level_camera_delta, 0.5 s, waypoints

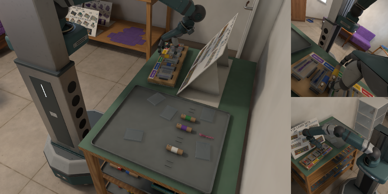R 111 602 976, -6 98 -19, -95 0 30, 37, tips 15 11 125, 16 81 125, 6 45 64. Base. Camera 694, 0 68 73, 100 0 0

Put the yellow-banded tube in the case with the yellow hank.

R501501502500500500485t500507500i500494500m500500500 B603500494
